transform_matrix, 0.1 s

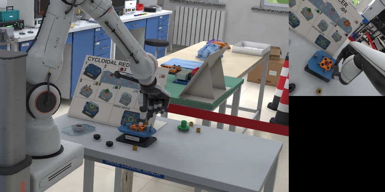R 546 -189 938, 0 1 -100, 100 0 0, 3, tips 25 46 155, 26 78 157, 9 63 93, -14 60 83, -31 58 76. Base. Camera -1169 -852 1565, 89 36 -27, 39 -92 7
matrix: 0.004 1.000 -0.002 0.546 1.000 -0.004 0.005 -0.189 0.005 -0.002 -1.000 0.938; gripper: 0.003; thumb: 0.025 0.046 0.155; index: 0.026 0.078 0.157; middle: 0.009 0.063 0.093; ring: -0.014 0.060 0.083; little: -0.031 0.058 0.076
base: 0.000 0.000 0.000

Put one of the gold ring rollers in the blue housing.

matrix: 0.004 1.000 0.009 0.547 0.998 -0.004 0.067 -0.189 0.067 0.009 -0.998 0.936; gripper: 0.000; thumb: 0.025 0.050 0.153; index: 0.027 0.075 0.155; middle: 0.009 0.063 0.094; little: -0.030 0.058 0.076
